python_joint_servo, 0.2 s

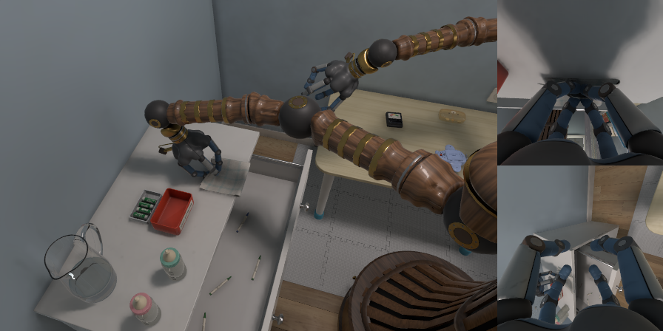R joints 29 82 -95 105 56 -53 -95, 750 114 324, 46 47 -76, -88 11 -46, 60, tips 0 -40 179, 40 0 179, 0 40 179, -40 0 179. L joints 7 80 96 45 -89 -108 134, 701 537 218, -31 -38 -87, 94 4 -35, 2, tips 0 11 179, 13 2 178, -1 -10 177, -14 -2 179. Torso joints 238. Camera -5 758 1209, 54 -27 -80, -48 -88 -2
right.servo_j([0.504, 1.431, -1.664, 1.829, 0.979, -0.920, -1.653])
right.gripper.move(0.060)
right.move_thumb(0.000, -0.040, 0.179)
right.move_index(0.040, 0.000, 0.179)
right.move_middle(0.000, 0.040, 0.179)
right.move_ring(-0.040, 0.000, 0.179)
left.servo_j([0.129, 1.403, 1.683, 0.778, -1.551, -1.877, 2.334])
left.gripper.move(0.002)
left.move_thumb(0.000, 0.011, 0.179)
left.move_index(0.013, 0.002, 0.178)
left.move_middle(-0.001, -0.010, 0.177)
left.move_ring(-0.014, -0.002, 0.179)
torso.move(0.238)

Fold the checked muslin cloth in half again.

right.servo_j([0.506, 1.431, -1.664, 1.830, 0.978, -0.920, -1.652])
right.gripper.move(0.061)
right.move_ring(-0.039, 0.000, 0.179)
left.servo_j([0.132, 1.407, 1.679, 0.772, -1.551, -1.882, 2.336])
left.gripper.move(0.000)
left.move_thumb(0.000, 0.008, 0.175)
left.move_index(0.008, 0.000, 0.173)
left.move_middle(0.000, -0.006, 0.173)
left.move_ring(-0.006, 0.000, 0.173)
